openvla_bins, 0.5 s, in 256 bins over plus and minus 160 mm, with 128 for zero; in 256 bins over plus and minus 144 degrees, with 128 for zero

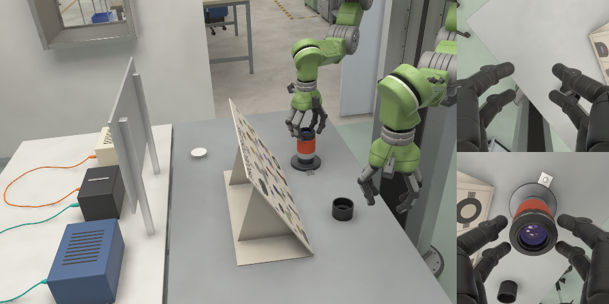R 249 -66 1306, 9 85 52, 86 -33 39, 56, tips 19 -36 147, 18 36 147, -18 36 146, -18 -36 147. L 341 100 876, 9 84 53, -88 -19 44, 42, tips 18 29 147, 18 -29 147, -18 -29 146, -18 29 147. Base. Camera 1625, -8 -85 -53

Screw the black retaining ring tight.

128 128 128 123 81 99 113 128 128 128 128 128 128 128 128 128 128 128 128 128 128 128 128 128 128 85 128 128 128 128 128 128 128 128 128 128 128 128 128 128 128
